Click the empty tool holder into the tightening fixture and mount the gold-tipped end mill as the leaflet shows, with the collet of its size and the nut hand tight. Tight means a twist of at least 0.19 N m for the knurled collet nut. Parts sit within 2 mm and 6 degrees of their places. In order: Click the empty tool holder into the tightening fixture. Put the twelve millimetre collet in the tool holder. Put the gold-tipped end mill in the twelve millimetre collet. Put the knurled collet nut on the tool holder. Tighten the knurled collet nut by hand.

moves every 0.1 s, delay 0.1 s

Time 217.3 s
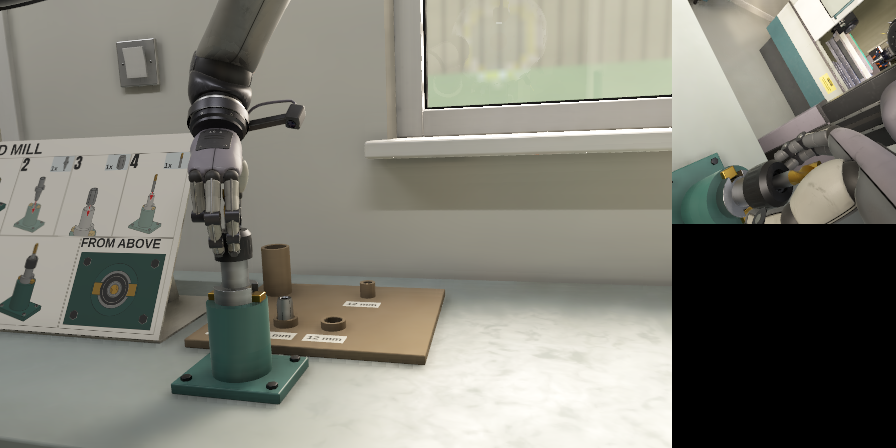C509 R473523389500600500506500400049t513509605i520570606m505570605r492534556e500443358

hold
R499499499500499500500t500505500i500497500m500495500
hold
Rt500505500i500496500m500495500
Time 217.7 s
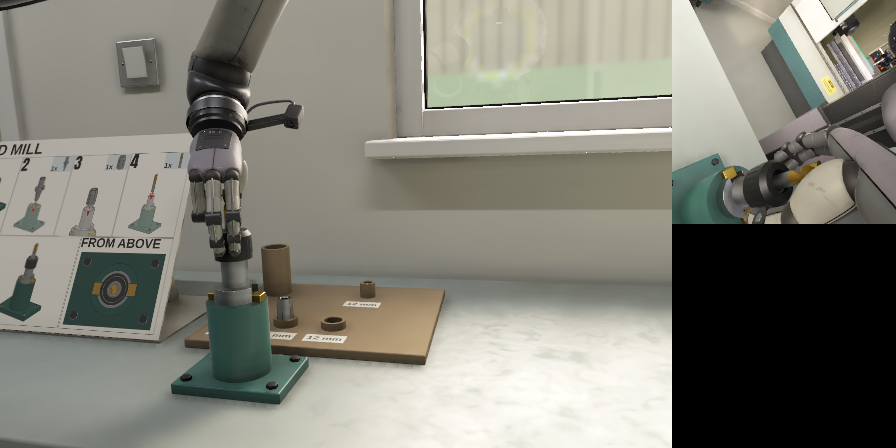C509 R473523389500600500506500400045t513511605i520569606m505567605r492534556e500443358

R499499500500501500500t500504500i500495500m500495500
R499499500500503500500t500504500i500494500m500495500
R499500499500506500500t500504500i500494500m500495500
R499500499500513500500t500499500i500493500m500499500
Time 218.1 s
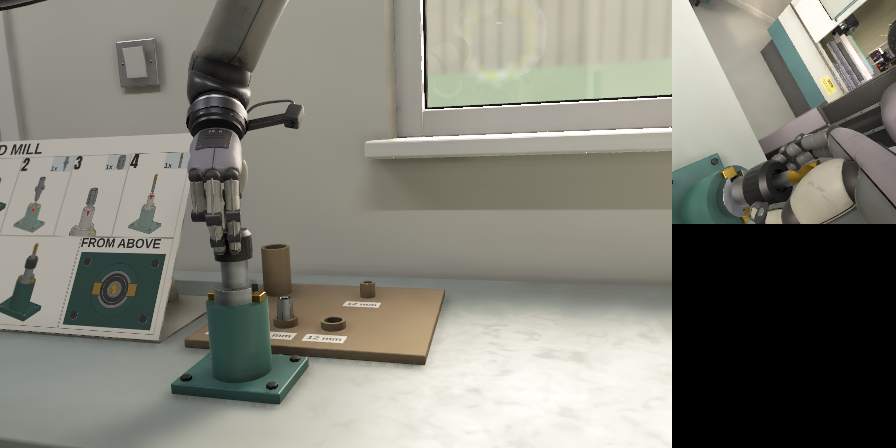C509 R473523389500600500504500400035t513515605i520563606m505562606r492534556e500443358

R499500499500522500500t500505499i499496499m500497499
R499499500500538500500t501516497i499493498m500493498r500500498
R499499500500553500500t502520495i498492497m500492497
R499499500500564500500t503519496r500500497
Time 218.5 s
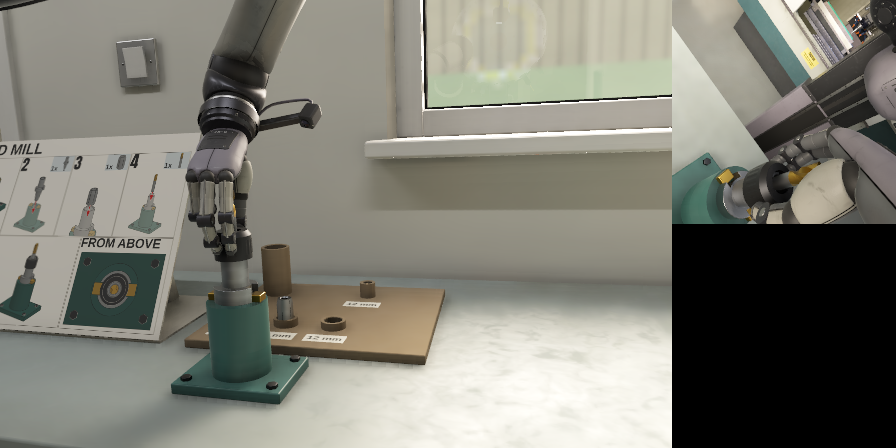C509 R473523389500600500470500405032t512516604i520561605m505560605r492534554e505443355

R499499499500570500500t503519496i498489498m500491498
R499498499500572500500t503521495m500490497r500500498
R499498499500572501500t504523494i499487498m500489497r500500498
R499499499500572501500t504526493i498486497m500488496r500500498
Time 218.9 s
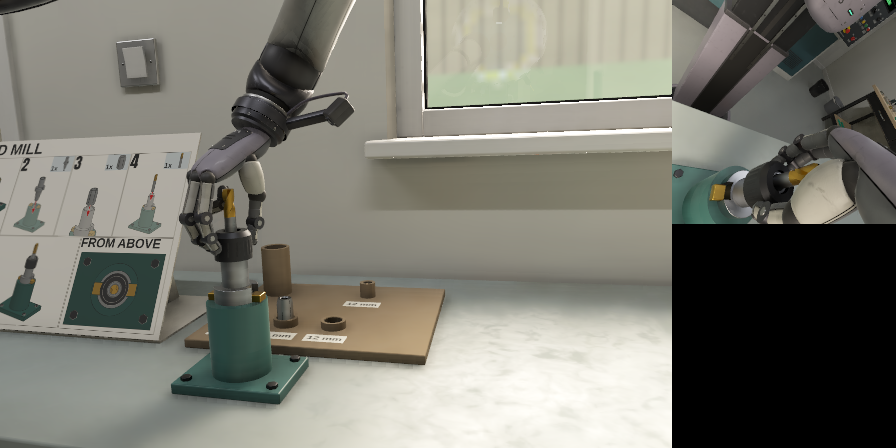C509 R473523389501600501417501444031t511516604i520561605m505559605r492534552e513441348

R498499499499573501500t505526492r500500498
R498499498499573501500r500500498
R498498498500573501500t505527492r500501498
R498498498500572501500
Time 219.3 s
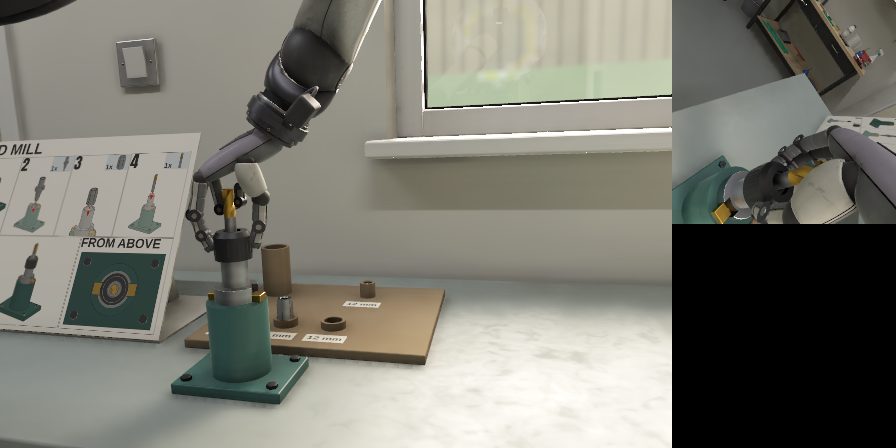C509 R473524390500600500405500530031t511516604i520560606m505559605r492534549e520433333

R498498498500572500500
R498498498500572500500t506527492i499488497r500501499
R498499498500573499500e444461508
R498499497500573499500
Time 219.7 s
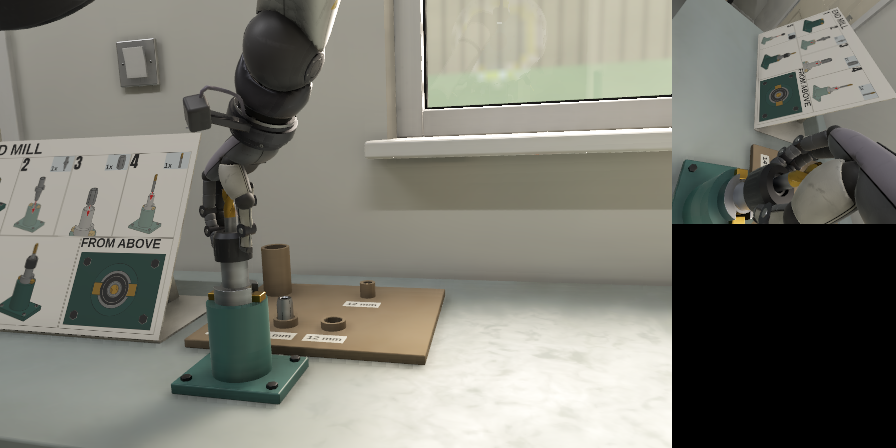C509 R473523390498600499455500589031t509515604i520558605m505559605r492535548e508420332

R499499497500572498500t510528492r500501499
R499499497500572498500
R499499497500571498500t515528492
R498499497500561498500
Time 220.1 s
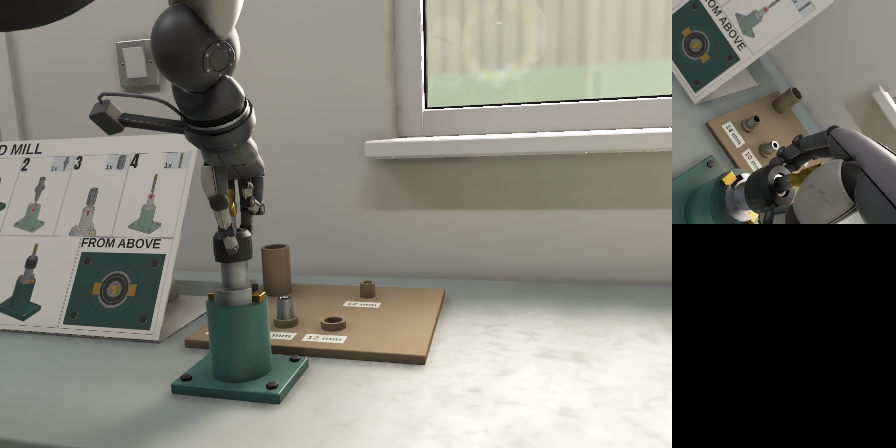C509 R473523390499600499531501595030t505517604i521558605m506560605r492536547e484413338

R498499497500549499500t518527492i497489497m498486495e438498507
R497499497500532499500
Rt522525492i496487496
Ri496485495m500488495
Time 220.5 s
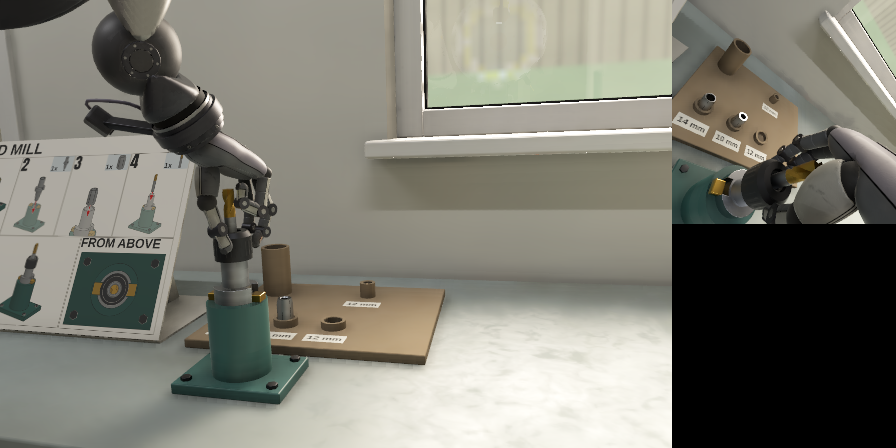C509 R474523389500600500568500573025t504521603i521561606m504557605r492536547e469412340

Ri496484495m500491496
hold
hold
R493499501500510500500
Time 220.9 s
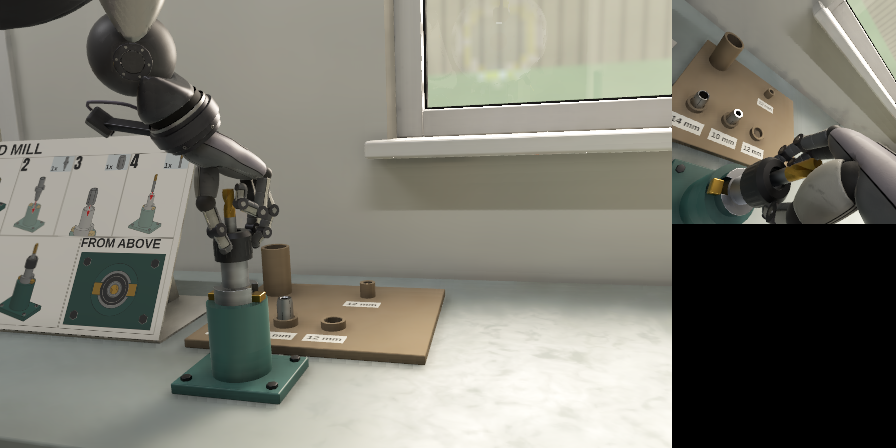C509 R474523389500600500570500572025t504521603i521561605m504557604r492536547e468413340

R493499501500519500500
R493499502500527500500
R492499503500528501500
R491499504499521501500t509519494i499486497m501493498
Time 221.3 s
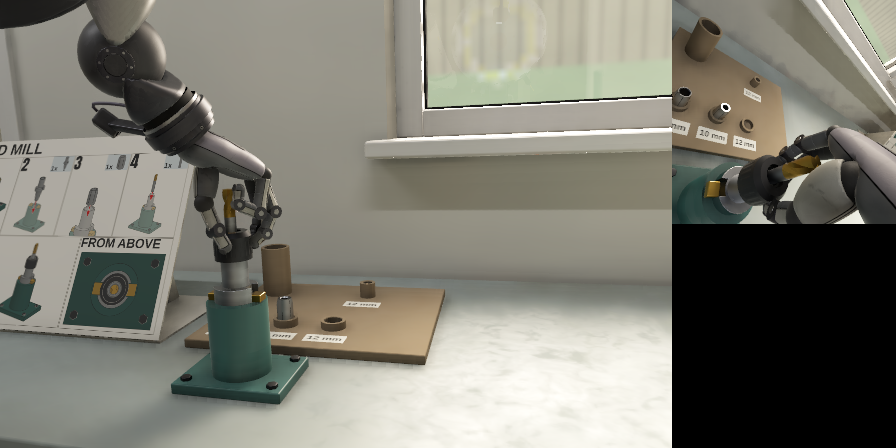C509 R475523388501600500582499557021t505524603i519561605m504554603r492536547e467413341

hold
hold
R492499505500502501500
hold
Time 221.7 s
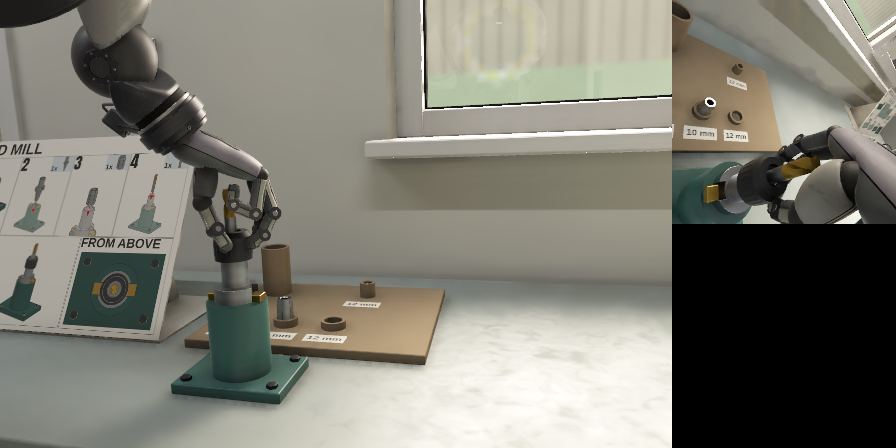C509 R474523388501600500590500543018t502527602i520561606m504553603r492536547e467415343

hold
R492499506500500501500t509511497i498489497m500496498
Rt503504499i499496499m500498499
Rt500499500i500501500m500501500
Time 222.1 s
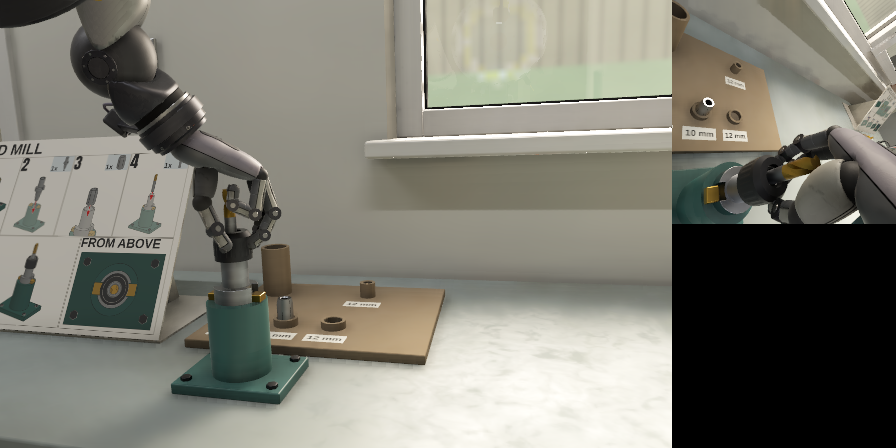C509 R474523388500600500591500542019t501526602i521561605m504554603r492536547e467415343

R492498505500498501500t501498500i500502500m500502500
R493494505t502496500i500503500m501502500
R494488505t502496501i500503500m501502500
R496477504t507484502i500510499m501512500r500499504
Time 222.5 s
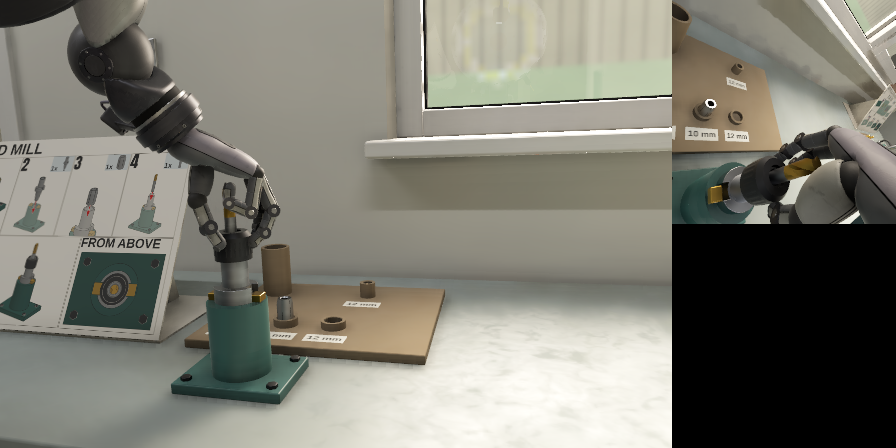C509 R473522388500600500591500542028t501522602i521566606m504561605r492536547e468414342

R496467503t510478502i499513500m502517500
R498458500t510483502i499507500m502516500r500499504
R499454499t505493501m501506501r500499504
R499452499r500499504e518484468
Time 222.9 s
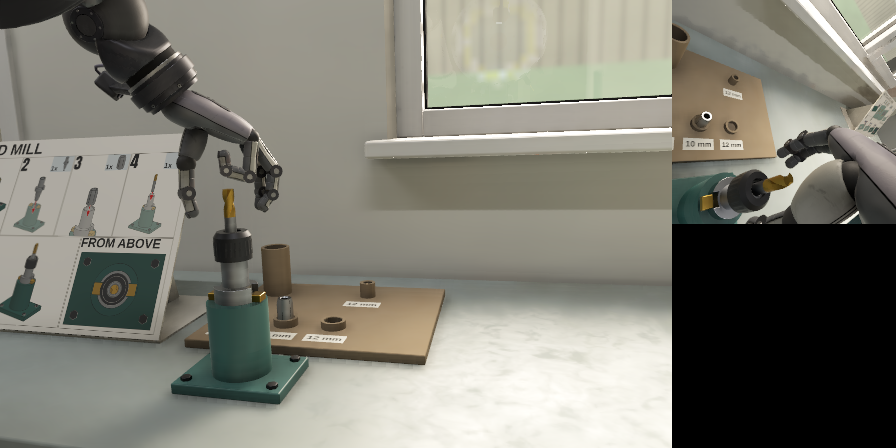C509 R473510389500600500590500543061t512503604i520576605m506577605r492535552e473409335

R499454500t501501500i500499500
R499462500r500499502
R499472499m500499500e515496485
R499483500r500500501e512499492
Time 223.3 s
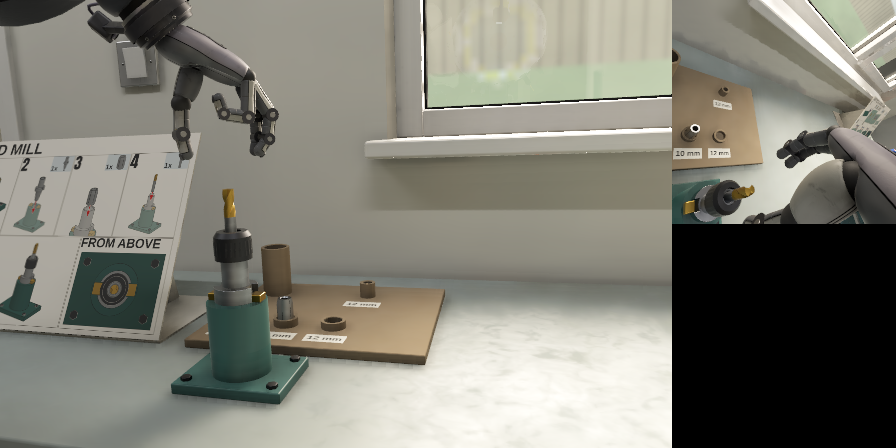C509 R473498389499600500590500543059t512504604i520575605m505575605r492534555e478406326

hold
hold
hold
hold
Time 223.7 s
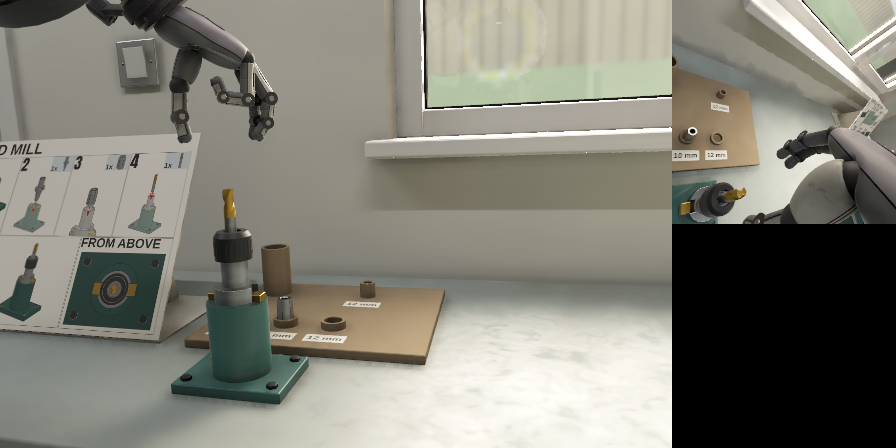C509 R473496389499600500590501544058t512504604i520575605m505575605r492534556e480406325

hold
hold
hold
hold
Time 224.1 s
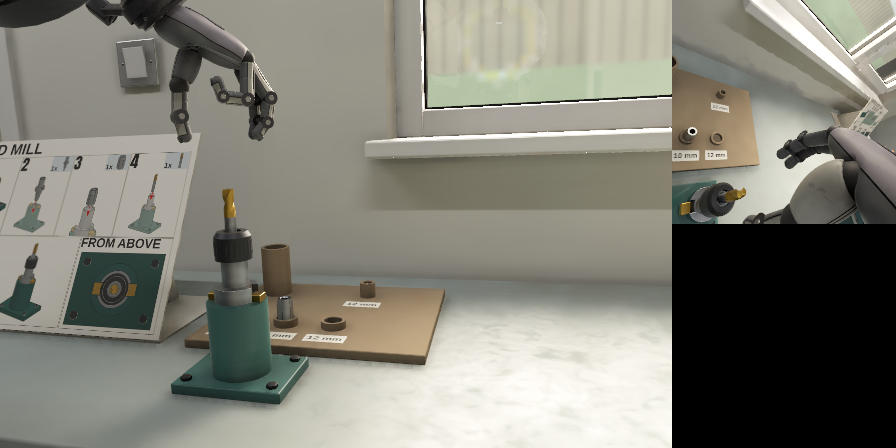C509 R473496389499600500590500544058t512504604i520575605m505575605r492534556e480406325

hold
hold
hold
hold
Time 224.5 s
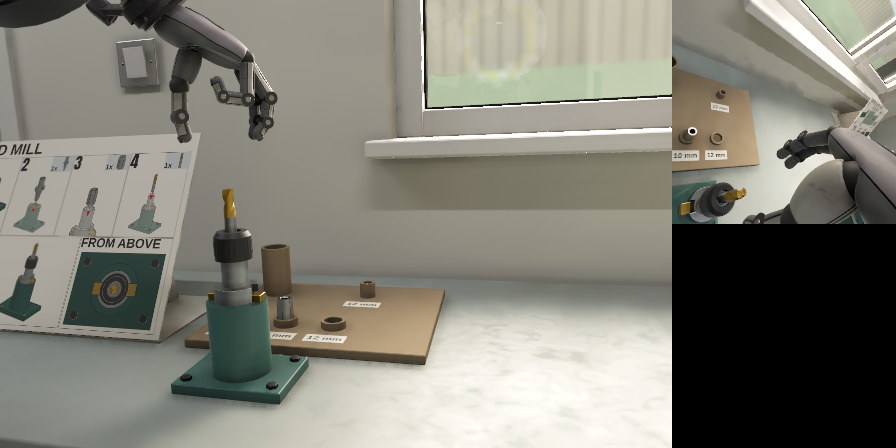C509 R473496389499600500590500544058t512504604i520575605m505575605r492534556e480406325

done
